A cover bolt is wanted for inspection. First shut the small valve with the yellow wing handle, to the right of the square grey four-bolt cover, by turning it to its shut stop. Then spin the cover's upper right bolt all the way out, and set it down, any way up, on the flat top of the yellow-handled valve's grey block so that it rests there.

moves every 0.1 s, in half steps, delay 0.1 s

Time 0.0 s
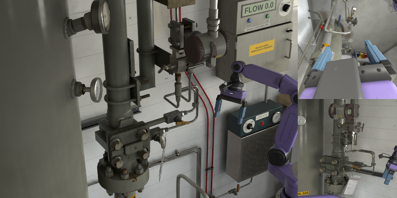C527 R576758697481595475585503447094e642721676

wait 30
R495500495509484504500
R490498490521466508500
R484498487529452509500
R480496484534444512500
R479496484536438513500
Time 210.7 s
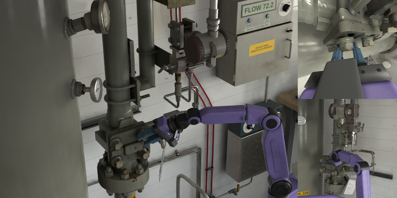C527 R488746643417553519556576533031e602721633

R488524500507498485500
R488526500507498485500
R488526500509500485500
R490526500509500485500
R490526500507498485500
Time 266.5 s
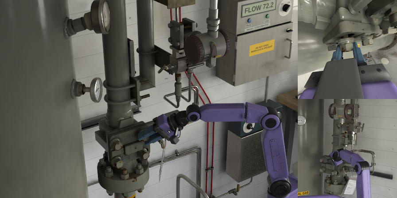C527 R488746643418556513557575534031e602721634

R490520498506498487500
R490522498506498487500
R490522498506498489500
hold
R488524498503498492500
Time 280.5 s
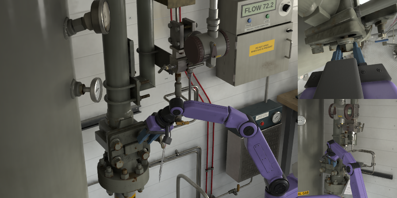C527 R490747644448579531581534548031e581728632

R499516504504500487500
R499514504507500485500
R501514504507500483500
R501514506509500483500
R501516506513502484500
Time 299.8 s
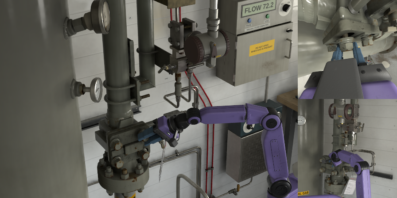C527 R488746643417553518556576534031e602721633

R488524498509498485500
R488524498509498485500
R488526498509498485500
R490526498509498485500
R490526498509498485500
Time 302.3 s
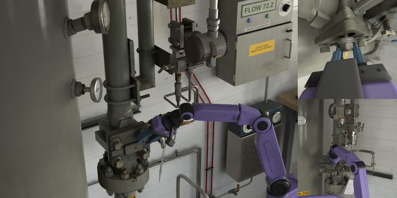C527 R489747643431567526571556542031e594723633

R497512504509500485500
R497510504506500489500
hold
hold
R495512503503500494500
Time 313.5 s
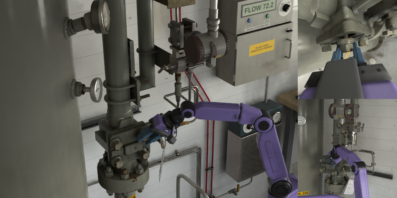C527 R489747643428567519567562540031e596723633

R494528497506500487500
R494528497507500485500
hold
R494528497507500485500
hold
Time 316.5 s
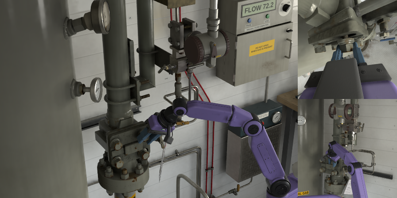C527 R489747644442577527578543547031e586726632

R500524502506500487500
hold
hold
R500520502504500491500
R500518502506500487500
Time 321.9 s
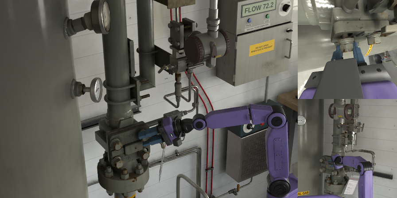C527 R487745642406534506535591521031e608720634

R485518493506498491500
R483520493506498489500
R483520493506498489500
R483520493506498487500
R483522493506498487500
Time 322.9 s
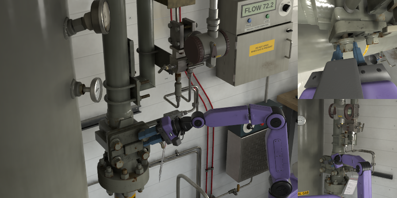C527 R488745642409540507540588524031e607720633

R485522493508498487500
R485522493509498485500
hold
R485522493507498485500
R485522493509498485500
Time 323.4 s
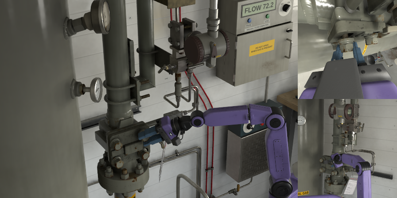C527 R488745643410542508543586526031e606720633

R487522494509498485500
R487524494507498485500
R487524494507498485500
R487524494509498485500
R487524494509498485500
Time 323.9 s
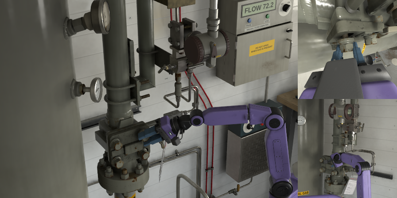C527 R488746643411545509546584528031e605720632

R487524494509498483500
hold
R487524494507498485500
R487524494507498485500
R489524494507498485500
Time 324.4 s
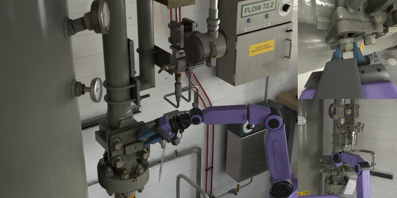C527 R488746643413549510549582530031e604721632

R489524494507498485500
R489524494507498485500
R489524494506498487500
R489524494506498487500
hold
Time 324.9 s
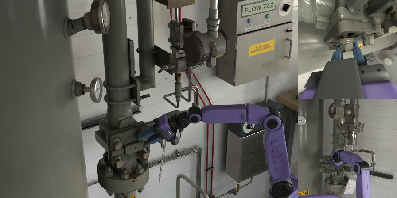C527 R488746643415552512553579532031e603721632

R489524494506498489500
R489524494506498489500
hold
R491522496504498491500
R491522496504498489500
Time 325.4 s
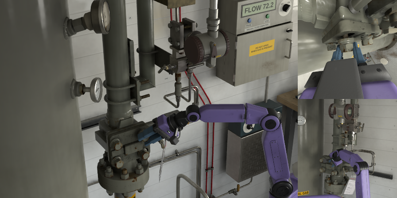C527 R488746643418556513557575534031e602721632

R492520497506498489500
R494518499506498487500
R496514499507498485500
R496512501506498487500
hold
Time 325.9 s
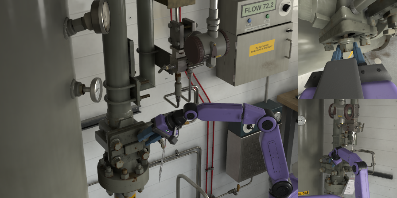C527 R488746643424563516564567538031e598722632

hold
R496512499503500492500
R496514501506500487500
R498516502509500483500
R498518502509500481500
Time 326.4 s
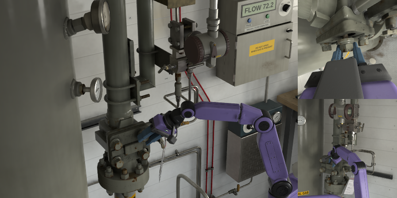C527 R489747643428567519568561541031e596723632

R498520500509500483500
R498520500509500485500
R498522500506500487500
R498522500506500489500
R498524500506500489500
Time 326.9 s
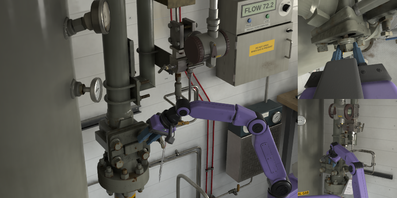C527 R489747643436573524574550545031e590725632

R498524500506500489500
R498526500506500489500
R498526500506500489500
R498526500506500487500
R498526500506500487500
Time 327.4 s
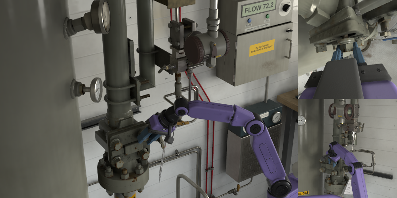C527 R489747643439575525576546546031e588726632

R498528500506500487500
R500528500506500487500
R500528500506500487500
R500528500507500485500
R500528502507500485500
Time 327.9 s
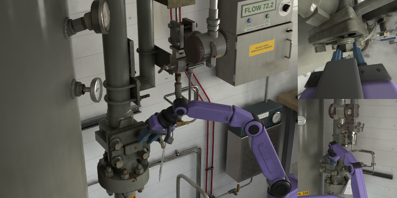C527 R489747643441576527577543547031e586726632

R500528502507500485500
R500528502509500485500
R502528502509500483500
hold
R502528502507500483500
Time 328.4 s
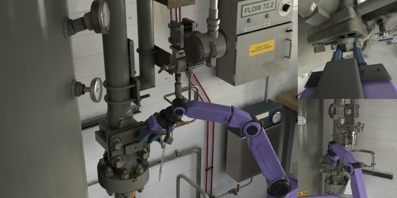C527 R490747644443577528578541547031e585727631

R502528502507500483500
R502528502507500483500
R502528502507500483500
R502528502509500483500
R504528503509500483500
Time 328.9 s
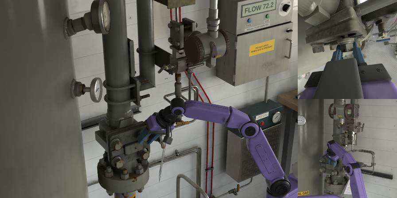C527 R490747644446578530580537548031e583728631

R504528503507500483500
R504528503508500481500
R504528503508500481500
R504526503507500483500
R504526503507500483500
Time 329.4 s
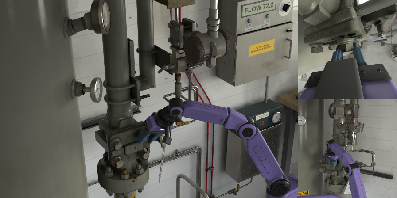C527 R490747644448580531581533549031e581728631

R504526503507500483500
R504526503507500483500
R504526503507500485500
R504526503507500485500
R504526503507500485500
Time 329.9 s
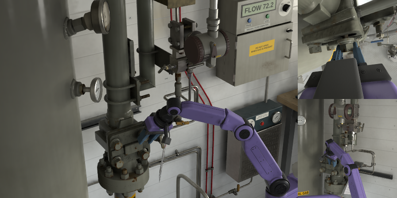C527 R490747644452581533582528550031e578730631

R504526503506500487500
R504526503506500487500
R506524503508500487500
R506524503508502487500
R505522505510502488500
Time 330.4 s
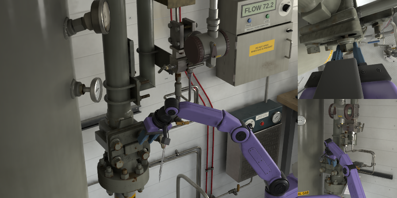C527 R490747644456582536583523551031e575732631

R503518505512502488500
R503516505515502486500
R503512505514502488500
R503510505512502490500
hold
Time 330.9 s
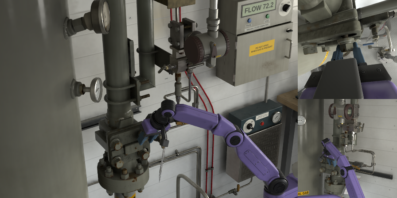C527 R491748644463582543585511551031e568737629

hold
hold
R502504502
R502500500502500500512
hold
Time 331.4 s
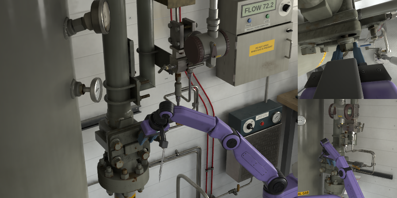C527 R491748644465582546585508551031e566738629

hold
hold
R498496498497500504500
R494494497485498516500
R494494497474498530500
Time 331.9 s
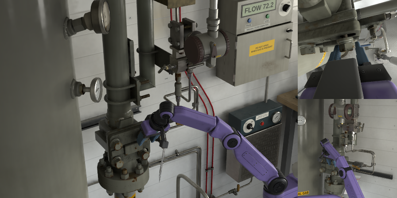C527 R491748644465582545586509551043e567737629

R497494495473498538500
R495496495474500540500
R494498497476500540500
R496496497478500541500
R496496497478502541500e569476513
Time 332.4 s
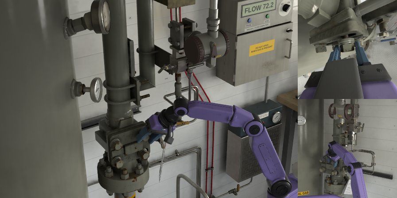C527 R489746644434571525573552544043e594723632

R496496497478502541500
R496496499478502541500
R496496497479502539500
R496496499482500533500
R496498497485500526500
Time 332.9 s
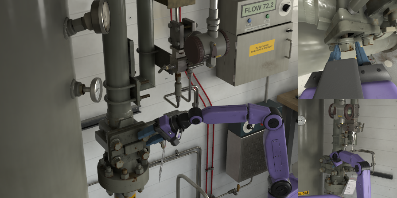C527 R489745643412545514548583529043e607720633

R498500500491500515500
hold
hold
hold
R498500500
R496500501500500500487
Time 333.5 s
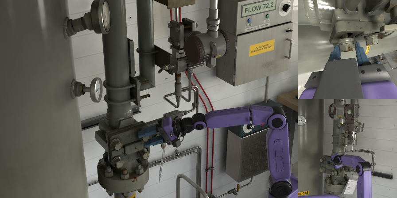C527 R488745643408538512539589524043e608720632

hold
hold
hold
hold
R499498504502502500500
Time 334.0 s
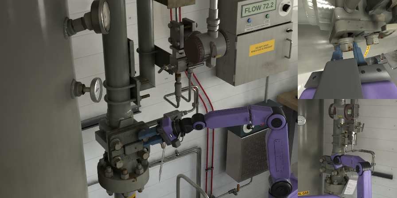C527 R488745643408538511539589524032e607720633

hold
R494500501
R490504498500500500490
R488508498500500500490e489500506
R486510497500500500490e488500508
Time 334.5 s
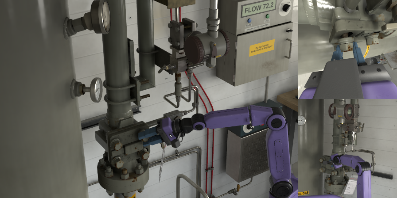C527 R488745643408538512540588524031e607720632

R486512497503500494500e485502505
R489514496506498489500e483502505
R488516498508498487500e481502505
R488516498508500487500e479502504
R488516498508500487500e479502502
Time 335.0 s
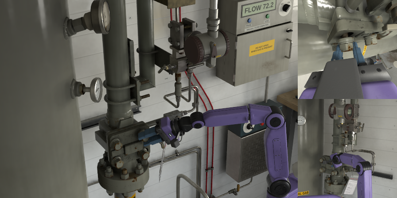C527 R488746643412544515547584528031e606720634

R488518498508498487500
R488518498506498489500
R486518497506498491500
R486520497506500491500
R486520497508500491500
